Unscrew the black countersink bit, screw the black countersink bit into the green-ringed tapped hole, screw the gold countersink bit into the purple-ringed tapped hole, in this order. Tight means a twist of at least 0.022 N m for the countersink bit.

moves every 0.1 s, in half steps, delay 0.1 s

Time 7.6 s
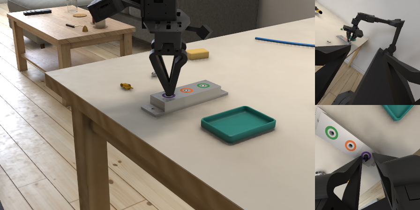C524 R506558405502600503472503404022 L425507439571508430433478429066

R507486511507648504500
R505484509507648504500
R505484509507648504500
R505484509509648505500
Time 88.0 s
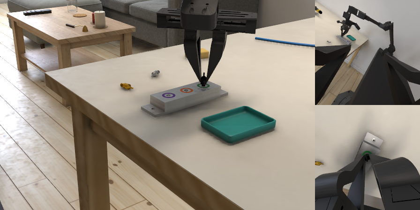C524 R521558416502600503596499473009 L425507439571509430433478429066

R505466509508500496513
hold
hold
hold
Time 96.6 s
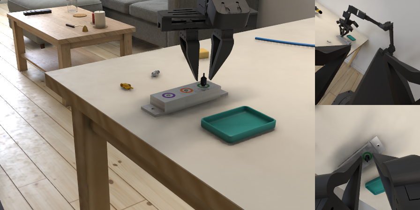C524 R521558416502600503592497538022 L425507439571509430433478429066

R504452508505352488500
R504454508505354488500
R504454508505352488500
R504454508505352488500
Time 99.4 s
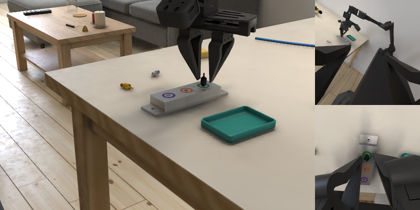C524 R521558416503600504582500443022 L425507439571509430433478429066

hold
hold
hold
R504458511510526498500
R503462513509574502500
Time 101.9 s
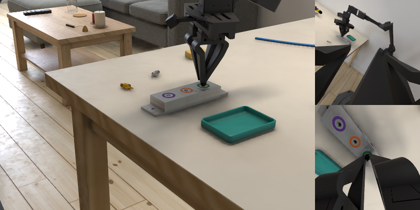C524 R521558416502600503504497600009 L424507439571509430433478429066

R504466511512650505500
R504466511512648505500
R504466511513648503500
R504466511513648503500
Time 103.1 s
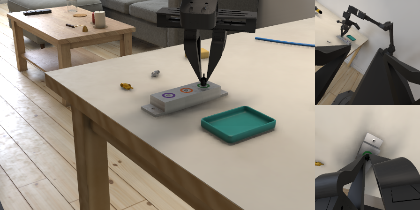C524 R521558416502600503596499473009 L424507439571509430433478429066

hold
R504466511508500496500
R504464511508492496500
R504462511508450494500
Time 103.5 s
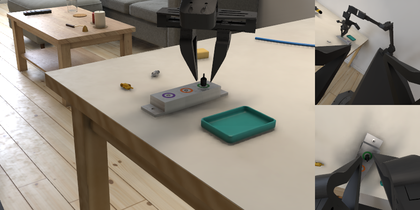C524 R521558416502600503596499473022 L424507439571509430433478429066

R505458509505402491500
R504454508503366490500
R504452508505354488500
R504452508505352488500
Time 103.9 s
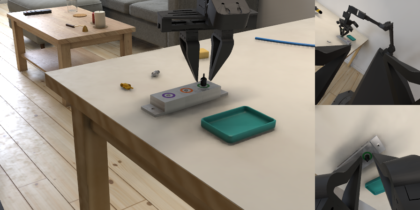C524 R521558416502600503592497538022 L425507439571509430433478429066

R504452511505352488500
R502454510505352488500
R502454510505352488500
R502454510503352490500
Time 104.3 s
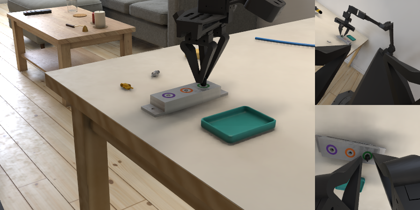C524 R521558416502600503530496595022 L424507439571509430433478429066

R502454510503352490500
R502452510503352490500
R504454511505352488500
R504454511505352488500
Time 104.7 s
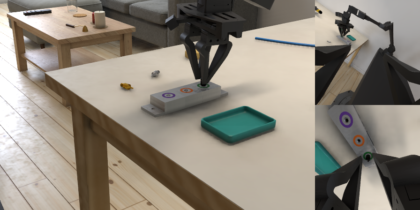C524 R521558416502600503446499584022 L424507439571509430433478429066

R504454511505352488500
R502454510505352488500
R502454510505352488500
R502456510505352488500
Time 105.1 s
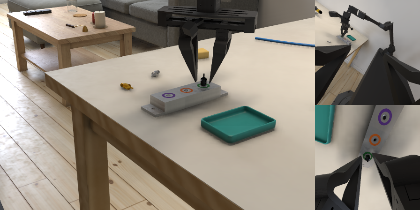C524 R521558416502600503401502512022 L424507439571509430433478429066

R502454510505352488500
R502454510505352488500
R502454510505352488500
R502452510505352488500
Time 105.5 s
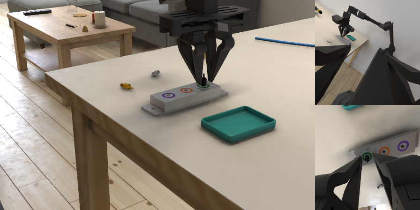C524 R521558416502600503427503432022 L424507439571509430433478429066

R502452510505352488500
R502452510505352488500
R502452510505352488500
R501452511506352487500
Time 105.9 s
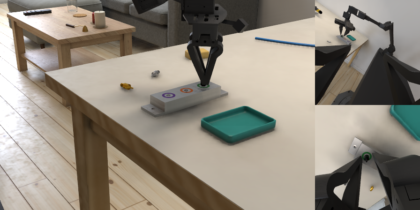C524 R521558416502600503506503400022 L424507439571509430433478429066

R501452511506356487500
R501452511506372489500
R502452510506394489500
R502454510506434492500
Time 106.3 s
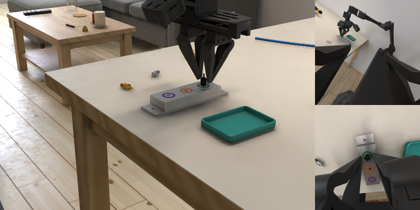C524 R521558416503600504574501433022 L424507439571509430433478429066

hold
R502454510508490496500
hold
hold
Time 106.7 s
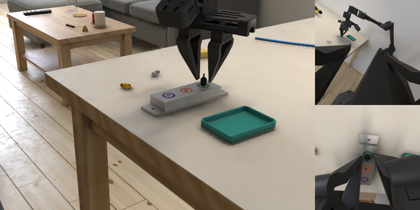C524 R521558416502600504583500444022 L424507439571509430433478429066

R502454510508498496478
hold
hold
hold
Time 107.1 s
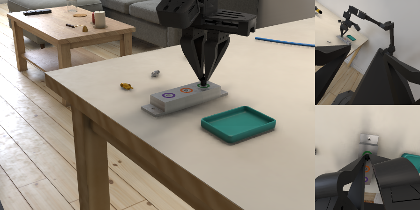C524 R521558416502600504583500444008 L424507439571509430433478429066

R504456511508508496500
R504460511508546499500
R504464511509590502500
R503464513510622503500
R504464514510634503500
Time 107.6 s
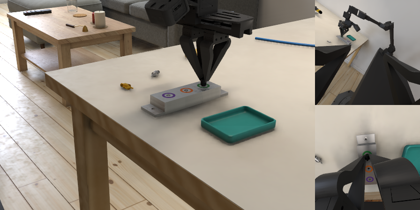C524 R521558416502600503554502416008 L424507439571509430433478429066

R504464514510638503500
R504464514510638503500
R504464514510638503500
R505464512510636503500
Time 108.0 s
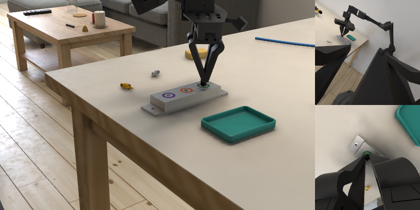C524 R521558416502600503476503403008 L424507439571509430433478429066

R505464512510638503500
R505464512510638503500
R505464512510638503500
R505464512510638503500
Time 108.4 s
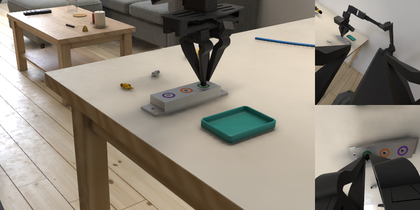C524 R521558416502600503413503451008 L424507439571509430433478429066

R505464512510638503500
R507464511510638503500
R507464511512636502500
R507466511512636502500
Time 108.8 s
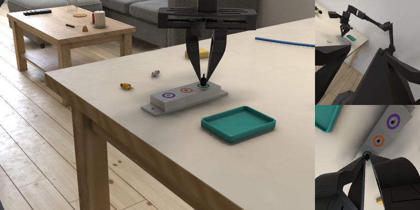C524 R521558416502600503405501530008 L424507439571509430433478429066

R505466509512638502500
R505466509513638503500
R505466509513638503500
R504466508512638505500
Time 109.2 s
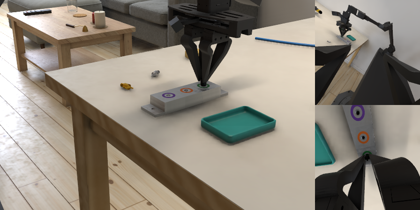C524 R522558416502600503456498590008 L424507439571509430433478429066

R502466510512638505500
R501466508512638505500
R501466508512638502500
R501464508512638502500
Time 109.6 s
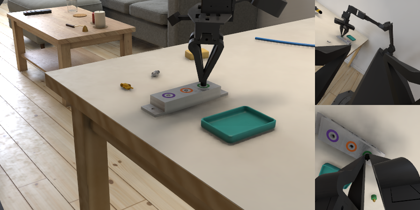C524 R522558416502600503536497593008 L424507439571509430433478429066

R502464510512636502500
R502464510512636502500
R502464510512636502500
R502464510512634502500
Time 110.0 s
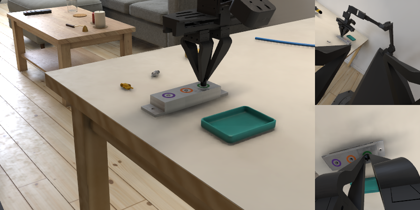C524 R521558416502600503592497538008 L424507439571509430433478429066

R501466511512620502500
R503466513513600500500
R503466513511566499500
hold
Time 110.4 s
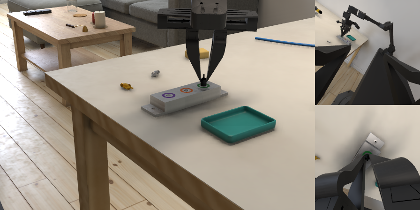C524 R521558416502600503597499477008 L424507439571509430433478429066

hold
hold
R504466511508500496514
hold
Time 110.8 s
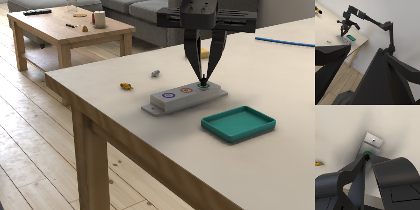C524 R521558416502600503596499473020 L424507439571509430433478429066

hold
hold
R504470511507476495500
R502476510504434495500
R502480510502392494500
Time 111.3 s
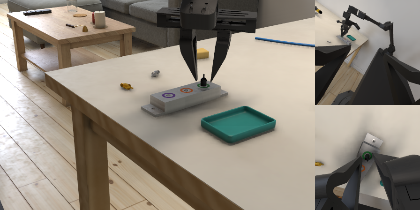C524 R521558416502600503598499479022 L424507439571509430433478429066

R504480511501372493500
R502484510501366493500
R502484510501366493500
R502484510501366493500
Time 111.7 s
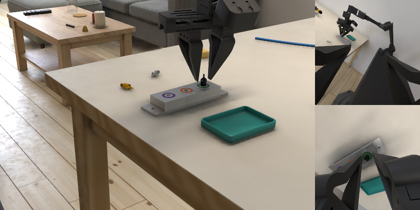C524 R521558416502600503587497550022 L424507439571509430433478429066

R501484511501368493500
R501484511501368493500
R501482511501366493500
R500482510501366493500
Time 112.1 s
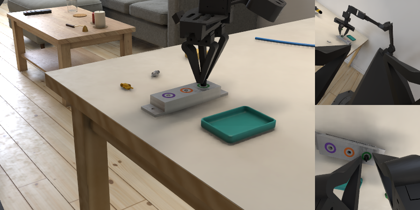C524 R521558417502600503526496596022 L424507439571509430433478429066

R500482510501366493500
R500482510501366493500
R501482511501366493500
R501482511501366493500
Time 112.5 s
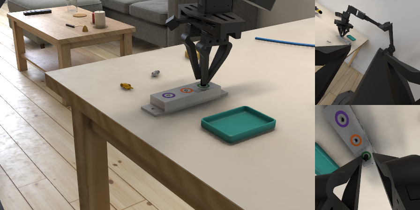C524 R521558417502600503450498586022 L424507439571509430433478429066

R500482510501366493500
R500482510501366493500
R500480510501366493500
R501480508501374493500
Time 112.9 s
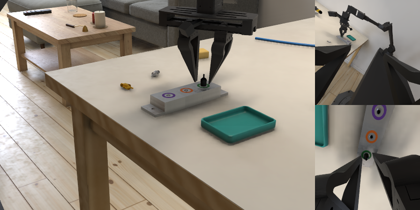C524 R521558417502600503403501525022 L424507439571509430433478429066

R501478508502388491500
R501478508504418493500
R501478508504452495500
hold
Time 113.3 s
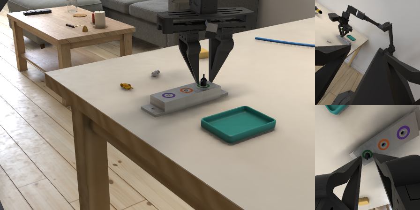C524 R521559417502600503406503465022 L425507439571509430433478429066

hold
R502476507505498497478
hold
hold
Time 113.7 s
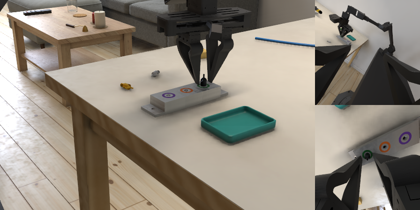C524 R521559417502600503408503461022 L424507439571509430433478429066

R502474507
hold
hold
hold
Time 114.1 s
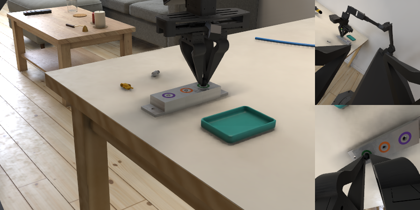C524 R521559417502600503408503460009 L424507439571509430433478429066

hold
R505472507507508498500
R505468509508544499500
R507464511510588500500
R510462510512620502500
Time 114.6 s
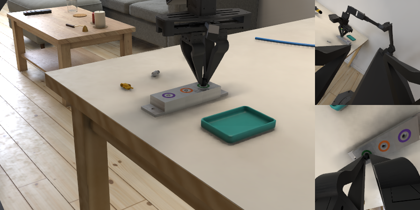C524 R521559417502600503402503480009 L424507439571509430433478429066

R510462510510632503500
R510462510510634503500
R508462509510634503500
R506462508510634503500
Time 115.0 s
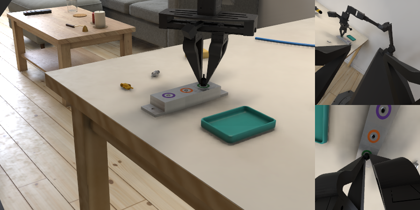C524 R522559417502600503417501555009 L424507439571509430433478429066

R506462508512634502500
R505462507512634502500
R502462507512632502500
R501462506513632503500
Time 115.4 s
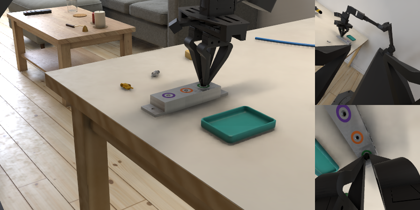C524 R523559416502600502481499598009 L424507439571509430433478429066

R499462507513632503500
R499464507513634503500
R499464507512634502500
R498464509513634500500
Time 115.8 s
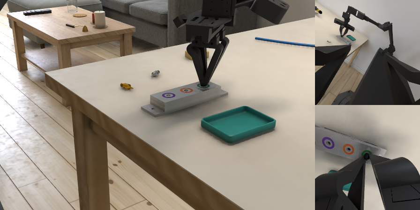C524 R522559415502600502555497583009 L424507439571509430433478429066

R497464510513634500500
R498462512513636500500
R498464512513632500500
R498464512513620500500
